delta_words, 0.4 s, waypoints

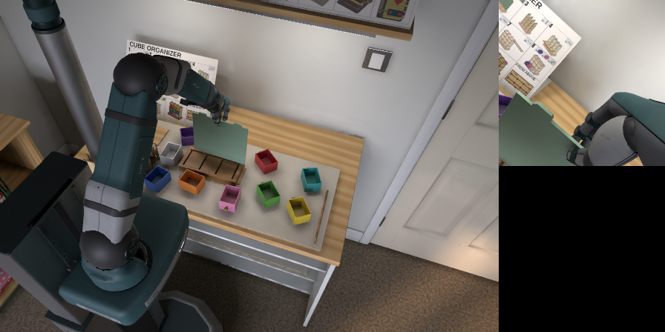R -78 870 941, -2 100 2, 38 -1 93, 0, tips 15 37 123, 22 52 125, 5 53 124. Base. Camera 1108, 2 76 65, 100 -3 0

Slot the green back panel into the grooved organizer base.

R left 4 away 1 tipaway 0 close 1t501512496i499492497m500495497 B500500500
